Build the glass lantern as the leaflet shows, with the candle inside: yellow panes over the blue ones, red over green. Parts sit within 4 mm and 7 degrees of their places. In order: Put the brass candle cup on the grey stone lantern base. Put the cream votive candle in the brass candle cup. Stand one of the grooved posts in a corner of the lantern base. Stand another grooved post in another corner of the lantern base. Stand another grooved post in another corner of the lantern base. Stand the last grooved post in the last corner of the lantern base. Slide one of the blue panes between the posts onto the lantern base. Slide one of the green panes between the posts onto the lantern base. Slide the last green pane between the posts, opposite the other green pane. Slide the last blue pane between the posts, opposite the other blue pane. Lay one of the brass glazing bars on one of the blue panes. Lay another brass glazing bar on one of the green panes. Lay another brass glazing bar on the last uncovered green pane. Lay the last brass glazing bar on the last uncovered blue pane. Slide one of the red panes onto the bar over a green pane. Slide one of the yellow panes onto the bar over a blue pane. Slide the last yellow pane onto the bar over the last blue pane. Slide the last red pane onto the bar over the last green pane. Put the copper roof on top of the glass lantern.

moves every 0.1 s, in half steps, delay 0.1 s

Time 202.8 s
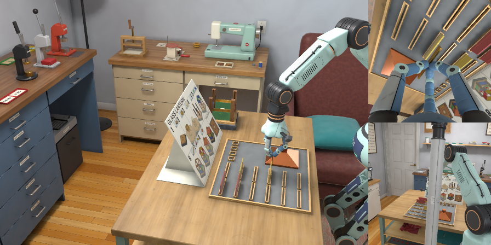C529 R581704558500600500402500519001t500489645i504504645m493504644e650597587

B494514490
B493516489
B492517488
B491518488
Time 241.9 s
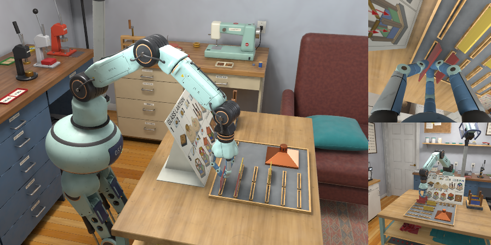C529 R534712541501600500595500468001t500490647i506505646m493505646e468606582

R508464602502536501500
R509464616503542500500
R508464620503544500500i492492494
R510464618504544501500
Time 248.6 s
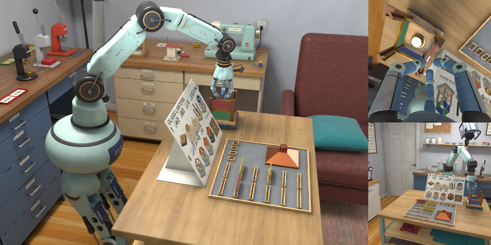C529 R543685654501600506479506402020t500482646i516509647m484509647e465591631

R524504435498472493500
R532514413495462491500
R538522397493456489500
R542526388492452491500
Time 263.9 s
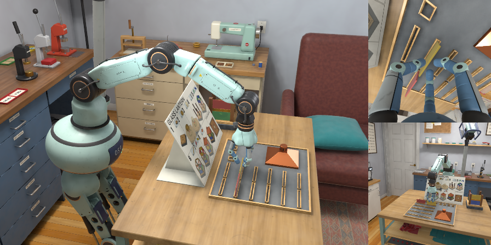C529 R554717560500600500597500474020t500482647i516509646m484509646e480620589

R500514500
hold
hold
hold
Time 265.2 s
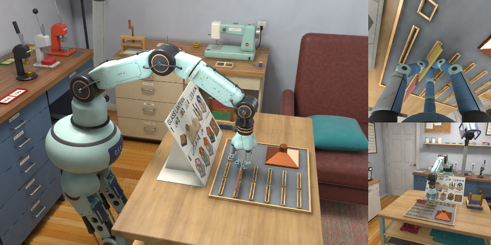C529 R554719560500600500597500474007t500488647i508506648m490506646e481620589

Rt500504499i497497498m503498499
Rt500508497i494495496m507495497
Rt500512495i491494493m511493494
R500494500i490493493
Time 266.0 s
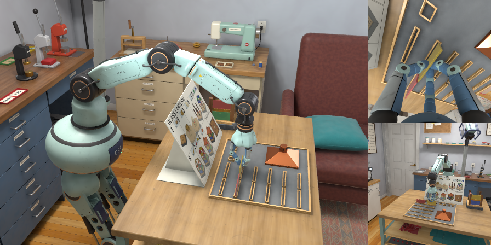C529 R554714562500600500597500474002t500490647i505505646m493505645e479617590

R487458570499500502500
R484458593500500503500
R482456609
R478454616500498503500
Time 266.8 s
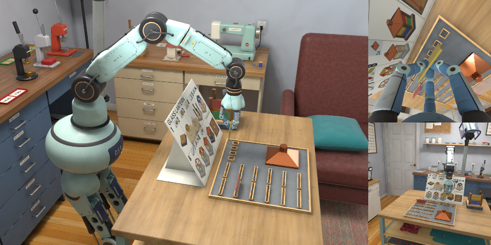C529 R546694606498600499597502476002t500490647i505505646m493505645e469594613

R479456615i493491494m507493495
R478454616503498503500
R479454615
R480458617
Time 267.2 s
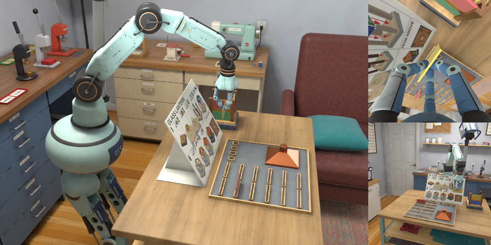C529 R541684631497600500597503477002t500489647i506505646m493505645e463589623

R478464619500500503500i491493494m509494495
R478474619502498504500
R478486619
R480494607
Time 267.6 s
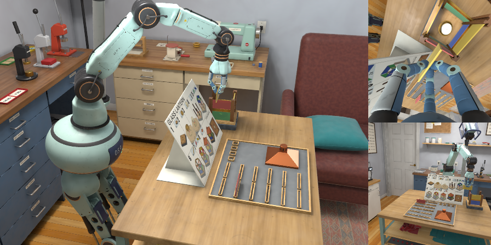C529 R536678657495600500597505477001t500490647i505505646m493505645e461588633

R484498590500498503500
R488502562
R494508539502500501500
R496510520
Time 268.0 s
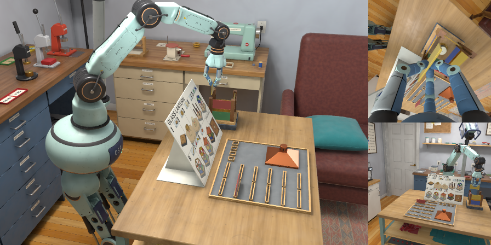C529 R534679671494600500597506478001t500490647i505505646m493505645e461590640

R499510507
R499508502
hold
hold
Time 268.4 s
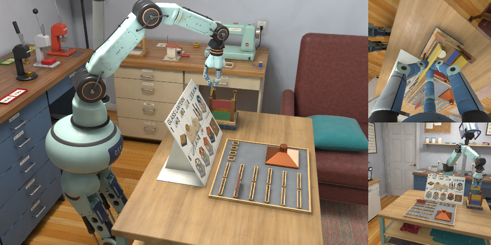C529 R533681672494600500597506478001t500490647i505505646m493505645e462590640

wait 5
R503504500
R503510500
R503512500
R502512501
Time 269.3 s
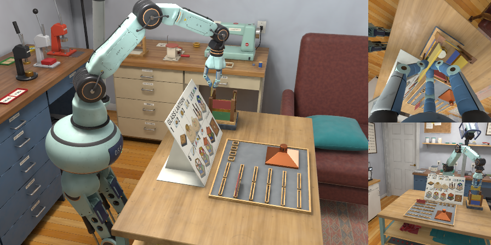C529 R534682672494600500597506478001t500490647i505505646m493505645e462591640

R500510500
R500510500
hold
hold
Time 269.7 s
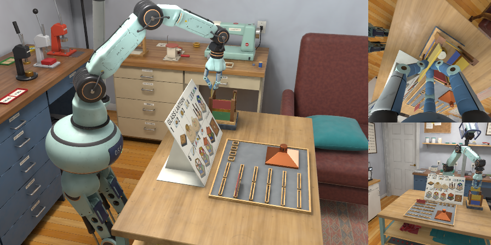C529 R534684672494600501597506478001t500490647i505505646m493505645e463591641

hold
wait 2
R497512500
R497526500497500500500
R500542500
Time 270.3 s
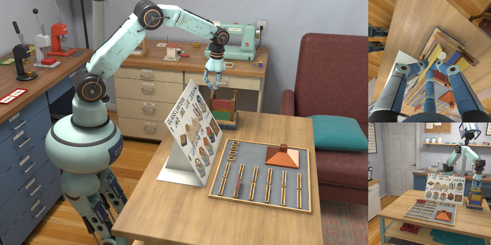C529 R534686672494600500597506478001t500490647i505505646m493505645e463592641

R502552501
R500542500
R498524499
R500510500
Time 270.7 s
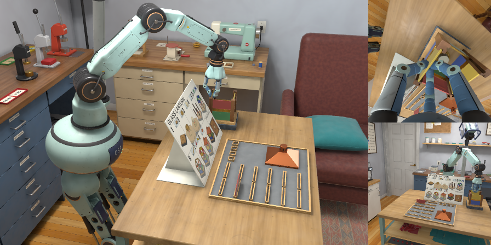C529 R534695673494600499597506478001t500490647i505505646m493505645e466595642

hold
R500500500
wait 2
Rt500505498i495496497m505496497
Rt500501500i499500500m501500500
Rt500498500i502501500m498501500
Rt500496500i503502500m496502500
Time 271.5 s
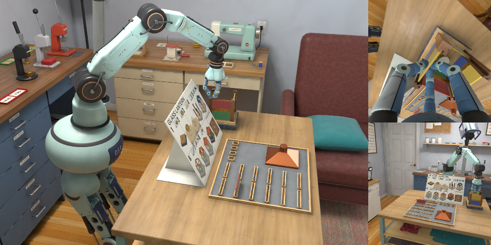C529 R534696673494600499597506478003t500489647i506505647m493505646e466595642

Rt500496499i504502499
hold
Ri504501500
Ri504501501m498501501
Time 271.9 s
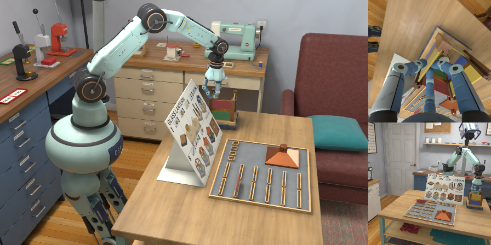C529 R534696672494600499597506478011t500485647i509507646m489507646e466595642

hold
hold
R500488500t500497500i504501500m496502500
R500476500
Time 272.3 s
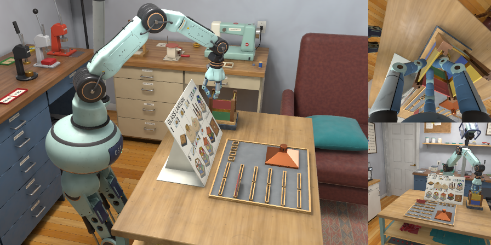C529 R534696672494600499597506478014t500484647i513508647m488508646e466595642

R500460497m497501500
R501452493
R502460481
R503476464
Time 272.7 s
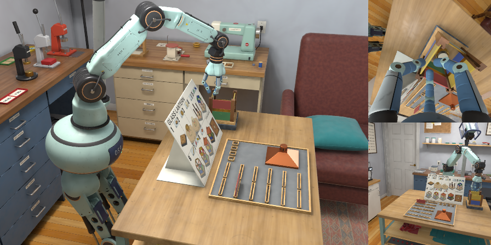C529 R534687671494600499597505478020t500481647i516509646m485509646e463591640

R506490438500500500500
R508496417
R510506402
R509512399500502497500
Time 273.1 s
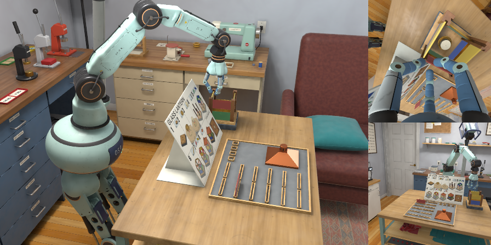C529 R535685657494600500597506478020t500481647i516509646m485509646e462589632

R511518391
R512522381
R513526376
R512526374500502497500
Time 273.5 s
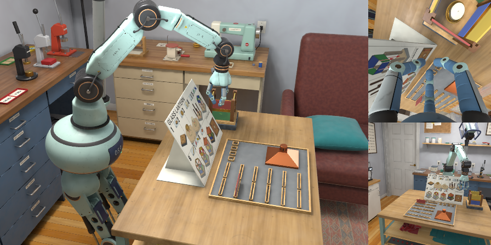C529 R538689632495600500597505477020t500481647i516509646m485509646e463589622

R513526376
R511524375
R513524376498500499500
R513526376497502497500
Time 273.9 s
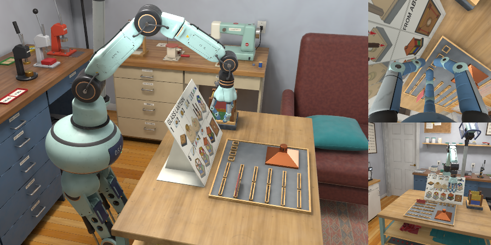C529 R540695605497600501597504476020t500481647i516509646m485509646e467592610

R511526375
R511526375
R512526374500500497500
R514526375
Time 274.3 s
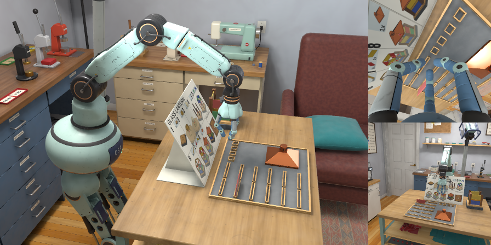C529 R543700578497600500597503476020t500481647i516509646m485509646e471600598

R513524376500502497500
R511526378
R510524382497502497500
R510522392
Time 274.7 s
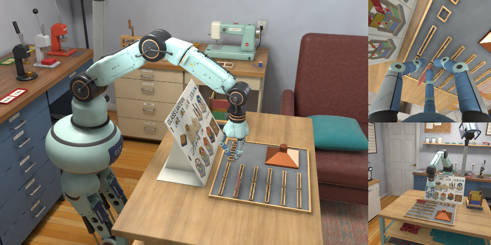C529 R545706551499600501597502475020t500481647i516509646m485509646e474612584

R509518419500500497500
R505516443
R504512467
R503508487
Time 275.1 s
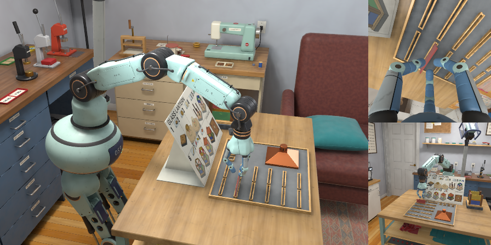C529 R547709535500600501597501474020t500481647i516509646m485509646e476622576

hold
hold
R500500500
hold
hold
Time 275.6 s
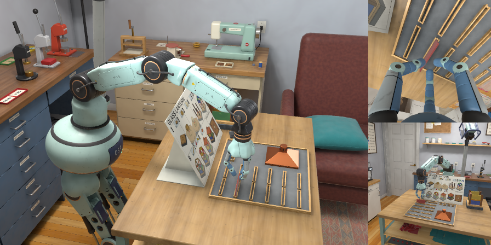C529 R547710534500600501597500474020t500481647i516509646m485509646e476623576

R499512502498502499500
R497522500
R500528500
R500530500499500502500
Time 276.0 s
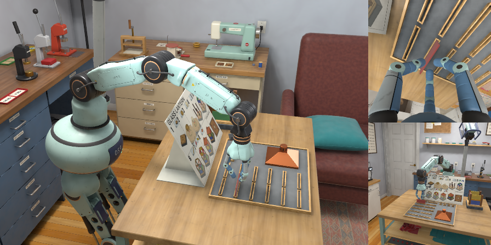C529 R547714534500600500596500473020t500481647i516509646m485509646e476624576

R500530500
R500522500
R500512500
R500504500
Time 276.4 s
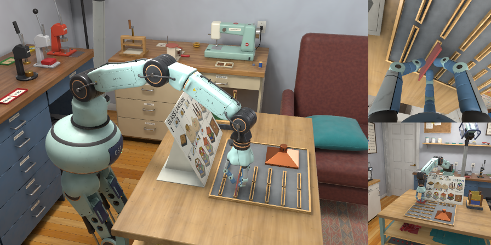C529 R547719534500600500596500473020t500481647i516509646m485509646e477626576

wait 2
Rt500505500i496498500m504498500
hold
Rt500505500i496498500m504498500
Rt500505500i496498500m504498500
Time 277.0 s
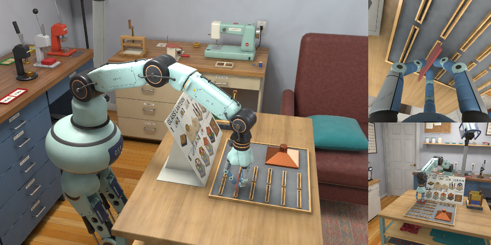C529 R547719534500600499596500473014t500486647i513507647m487508646e477626576

Rt500505500i496498500m504498500
Rt500505500i496498500m504497500
Rt500500499i495497500m500499500
Rt500499499i495496499
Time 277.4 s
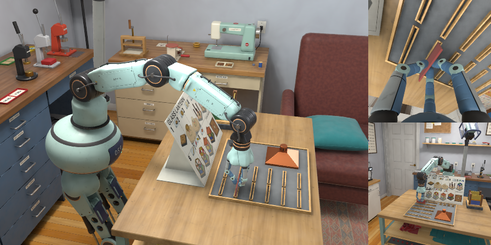C529 R547719534500600499596500473007t500489647i510507647m490506647e477626576

Ri495496499
Rt500504499i497498498m503498498
Rt500508497i495496496m508496496
Rt500511496i491494494m512493494
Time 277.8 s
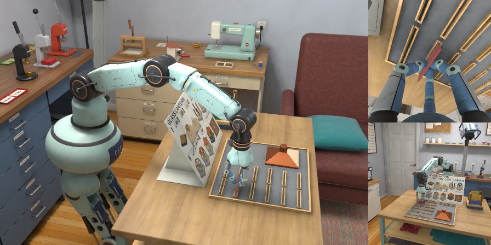C529 R547719534500600499596500473005t500488647i506505647m491506646e477626576

R500494500t500510495i491493493
R500484500t500510495m508493495
R501472506500502500500i491492494
R499464517500504500500
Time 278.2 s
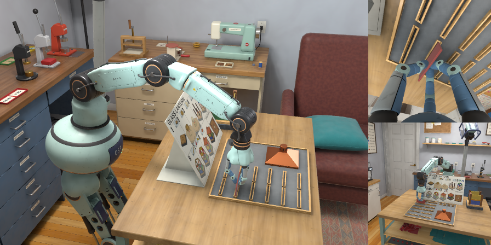C529 R547717534500600499596500473002t500489647i506505646m493505646e476624576

R500460541500512500500
R500462572501522498500i490493493m509494494
R502464599503528500500
R501464617502534501500
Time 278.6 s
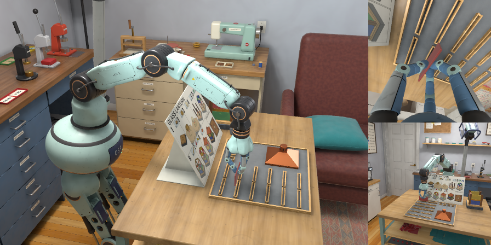C529 R547709545501600500593499462001t500489647i506505646m494505646e475613584

R501462622502536501500
R501462622503536500500
R500462621504536501500
R500462624503536503500
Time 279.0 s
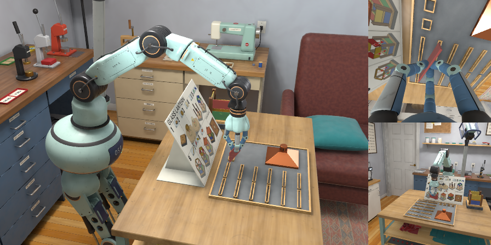C529 R547701572501600500579500439001t500490647i506505646m494505645e471601598

R501462622503536503500
R502462625504536501500
R501462622504536501500
R501462622503536503500
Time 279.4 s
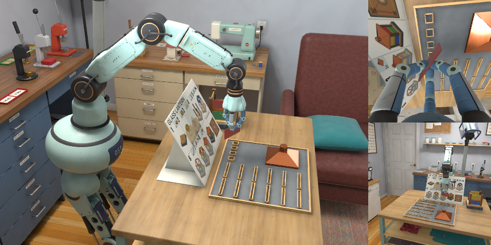C529 R547692599501600502560501420001t500490647i506505646m494505645e468594610

R501462622502536501500
R501464622502536501500
R501464619504536501500
R501464614504534501500
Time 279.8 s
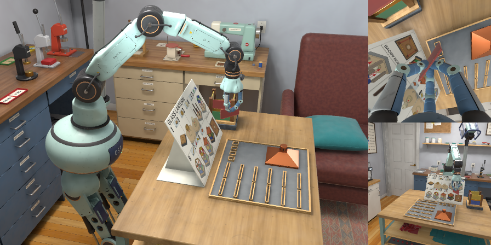C529 R548684625500600502536502407001t500490647i506505646m494505645e466591621

R500470598503530503500
R501480575502522501500
R501488562502518501500
R500494557502518501500
